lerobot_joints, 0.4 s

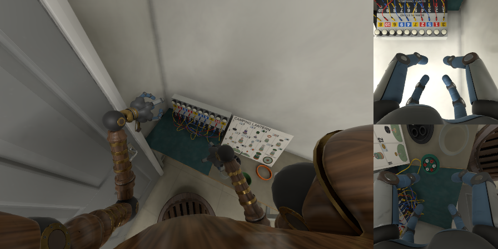R joints -23 -31 14 140 -1 -93 -87, 386 -259 182, 30 -7 -95, -13 98 -12, 112, tips 0 -66 179, 66 0 179, 0 66 178, -66 0 178. L joints 24 7 -30 137 29 -85 -60, 647 66 488, 71 -52 -48, 15 77 -62, 60, tips 0 40 179, 40 0 178, 0 -40 178, -40 0 179. Torso joints 580. Base. Head -10 54. Camera 104 -14 1014, 57 -11 -81, -18 -98 0
{"right_j1.pos": -22.9, "right_j2.pos": -30.6, "right_j3.pos": 13.9, "right_j4.pos": 139.6, "right_j5.pos": -0.7, "right_j6.pos": -93.3, "right_j7.pos": -86.9, "right_grip.pos": 58, "right_thumb_x.pos": 0.0, "right_thumb_y.pos": -66.2, "right_thumb_z.pos": 178.7, "right_index_x.pos": 65.9, "right_index_y.pos": -0.1, "right_index_z.pos": 178.8, "right_middle_x.pos": 0.1, "right_middle_y.pos": 65.8, "right_middle_z.pos": 178.4, "right_ring_x.pos": -65.9, "right_ring_y.pos": -0.3, "right_ring_z.pos": 178.4, "left_j1.pos": 24.3, "left_j2.pos": 7.2, "left_j3.pos": -30.2, "left_j4.pos": 137.5, "left_j5.pos": 28.5, "left_j6.pos": -85.3, "left_j7.pos": -60.3, "left_grip.pos": 31, "left_thumb_x.pos": 0.0, "left_thumb_y.pos": 39.5, "left_thumb_z.pos": 178.8, "left_index_x.pos": 40.1, "left_index_y.pos": -0.3, "left_index_z.pos": 178.5, "left_middle_x.pos": 0.0, "left_middle_y.pos": -40.0, "left_middle_z.pos": 178.5, "left_ring_x.pos": -40.0, "left_ring_y.pos": -0.1, "left_ring_z.pos": 178.5, "t1.pos": 579.6, "forward.pos": 0.0, "left.pos": 0.0, "turn_left.pos": 0.0, "pan.pos": -10.5, "tilt.pos": 54.3}

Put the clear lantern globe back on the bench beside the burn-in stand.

{"right_j1.pos": -18.4, "right_j2.pos": -32.2, "right_j3.pos": 24.9, "right_j4.pos": 134.8, "right_j5.pos": 17.9, "right_j6.pos": -97.3, "right_j7.pos": -97.4, "right_grip.pos": 59, "right_thumb_x.pos": 0.0, "right_thumb_y.pos": -66.8, "right_thumb_z.pos": 178.8, "right_index_x.pos": 68.0, "right_index_y.pos": -0.2, "right_index_z.pos": 178.8, "right_middle_x.pos": 0.1, "right_middle_y.pos": 66.4, "right_middle_z.pos": 178.5, "right_ring_x.pos": -68.1, "right_ring_y.pos": -0.3, "right_ring_z.pos": 178.4, "left_j1.pos": 24.3, "left_j2.pos": 7.2, "left_j3.pos": -30.2, "left_j4.pos": 137.5, "left_j5.pos": 28.5, "left_j6.pos": -85.3, "left_j7.pos": -60.2, "left_grip.pos": 31, "left_thumb_x.pos": 0.0, "left_thumb_y.pos": 39.6, "left_thumb_z.pos": 178.7, "left_index_x.pos": 40.2, "left_index_y.pos": -0.3, "left_index_z.pos": 178.5, "left_middle_x.pos": 0.0, "left_middle_y.pos": -40.2, "left_middle_z.pos": 178.4, "left_ring_x.pos": -40.1, "left_ring_y.pos": -0.1, "left_ring_z.pos": 178.5, "t1.pos": 579.6, "forward.pos": -0.1, "left.pos": 0.0, "turn_left.pos": 0.0, "pan.pos": -10.4, "tilt.pos": 54.2}
